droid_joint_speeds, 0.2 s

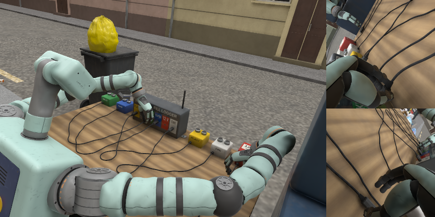R joints 88 86 -55 58 -95 122 40, 575 -465 45, 13 -4 -99, -8 100 -5, 38, tips 13 14 104, 20 65 106, 5 65 105. L joints 107 42 -60 71 133 -85 -22, 637 5 55, 15 -1 -99, 8 100 0, 8, tips 14 -27 104, 21 -47 106, 5 -49 106. Torso joints 89. Base. Camera -136 -577 575, 76 49 -42, 57 -81 10

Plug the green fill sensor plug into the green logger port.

[0.01, -0.02, -0.01, -0.02, -0.01, 0.01, 0.00, 0.53, 0.000, 0.000, 0.000, 0.000, 0.000, 0.000, 0.000, 0.000, 0.000, 0.00, -0.03, 0.01, -0.12, 0.03, -0.05, -0.08, 1.00, 0.000, 0.000, 0.000, 0.000, 0.000, 0.000, 0.000, 0.000, 0.000, 0.000, 0.000, 0.000, 0.00]
